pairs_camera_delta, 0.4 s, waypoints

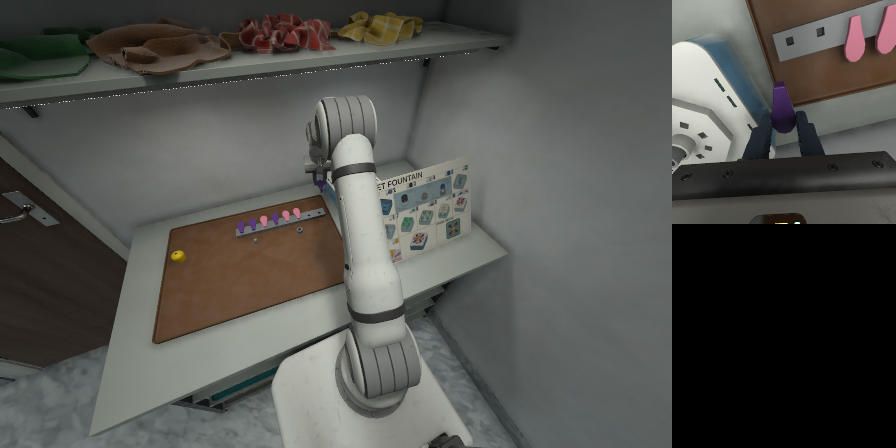R -64 -172 932, -3 54 84, -99 12 -12, 27. Base. Camera 707, 0 -67 -74

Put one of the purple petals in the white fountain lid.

position x=+126 y=-110 z=+31 rotation rx=+0.1 ry=+14.8 rz=+16.1 grip=-27 | base forward=+0 left=+0 turn_left=+0.0
